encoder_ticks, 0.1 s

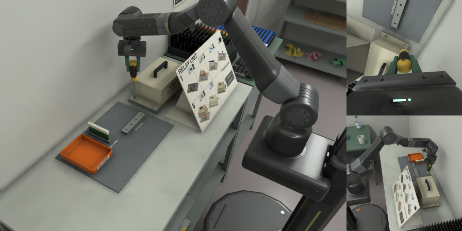R joints -8 57 49 0 75 -112, 731 23 197, 0 0 -100, 87 50 0, 31. Torso joints 527. Base. Camera 74 901 934, 34 -66 -68, -87 -50 5
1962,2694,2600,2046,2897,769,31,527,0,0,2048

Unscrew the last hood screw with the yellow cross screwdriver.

1963,2694,2603,2046,2894,648,22,527,0,0,2048
